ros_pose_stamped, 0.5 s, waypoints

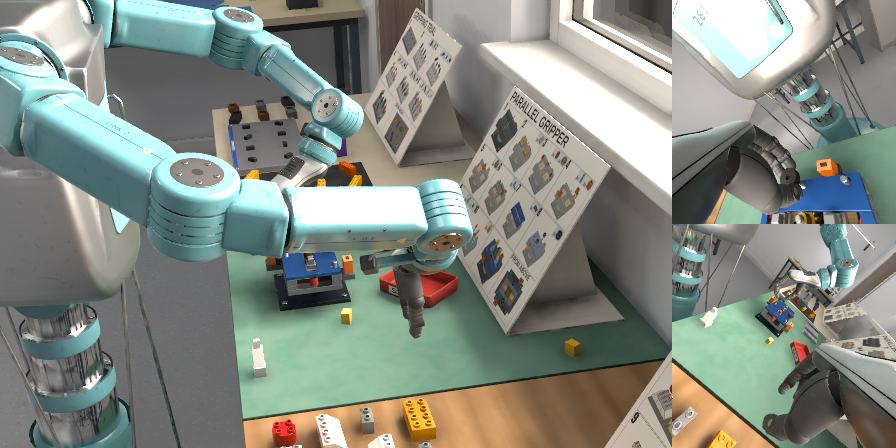R 524 -319 133, 0 0 -100, 2 100 0, 18, tips 15 24 124, 15 70 126, 6 43 74. L 387 34 110, -5 -1 -100, 87 50 -5, 17, tips 15 -31 124, 24 -63 125, 6 -64 125. Base. Camera 305 -1354 773, 11 90 -42, 99 -15 -6
right_pose: {position: {x: 0.5235, y: -0.3193, z: 0.1331}, orientation: {x: -0.009, y: -1.000, z: 0.000, w: 0.001}}
right_gripper: {position: 0.0182}
right_thumb: {thumb_x: 0.0149, thumb_y: 0.0235, thumb_z: 0.1239}
right_index: {index_x: 0.0151, index_y: 0.0701, index_z: 0.1256}
right_middle: {middle_x: 0.0061, middle_y: 0.0434, middle_z: 0.0743}
left_pose: {position: {x: 0.3871, y: 0.0340, z: 0.1095}, orientation: {x: -0.500, y: -0.865, z: 0.017, w: 0.017}}
left_gripper: {position: 0.0172}
left_thumb: {thumb_x: 0.0155, thumb_y: -0.0310, thumb_z: 0.1241}
left_index: {index_x: 0.0241, index_y: -0.0627, index_z: 0.1254}
left_middle: {middle_x: 0.0056, middle_y: -0.0637, middle_z: 0.1246}
base: {forward: 0.0000, left: 0.0000, turn_left: 0.000}

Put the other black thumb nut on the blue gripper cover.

right_pose: {position: {x: 0.5235, y: -0.3192, z: 0.1330}, orientation: {x: -0.006, y: -1.000, z: 0.000, w: 0.004}}
right_gripper: {position: 0.0180}
right_thumb: {thumb_x: 0.0151, thumb_y: 0.0233, thumb_z: 0.1240}
right_index: {index_x: 0.0150, index_y: 0.0699, index_z: 0.1256}
right_middle: {middle_x: 0.0067, middle_y: 0.0440, middle_z: 0.0734}
left_pose: {position: {x: 0.3867, y: 0.0343, z: 0.0990}, orientation: {x: -0.500, y: -0.866, z: 0.016, w: 0.016}}
left_gripper: {position: 0.0028}
left_thumb: {thumb_x: 0.0171, thumb_y: -0.0496, thumb_z: 0.1179}
left_index: {index_x: 0.0223, index_y: -0.0529, index_z: 0.1224}
left_middle: {middle_x: 0.0061, middle_y: -0.0552, middle_z: 0.1212}
